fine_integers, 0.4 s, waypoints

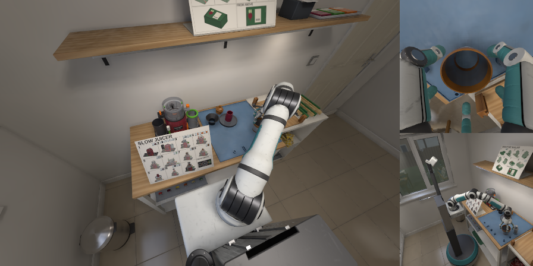R 507 -523 122, 0 0 -100, 0 -100 0, 118, tips 0 -67 147, 63 -21 147, 39 54 147, -39 54 147, -64 -21 147. Base. Head -20 52. Camera 13 158 857, 58 -21 -79, -34 -94 0
50725,-52312,12235,-31381,46,44,11756,0,-6678,14707,6294,-2078,14708,3928,5427,14699,-3914,5384,14671,-6370,-2088,14673,0,0,0,-3485,9069

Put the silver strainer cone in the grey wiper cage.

50770,-52098,10087,-31386,48,38,11813,0,-6698,14705,6327,-2101,14706,3943,5463,14697,-3927,5419,14669,-6405,-2106,14670,-8,-23,1,-3479,9070
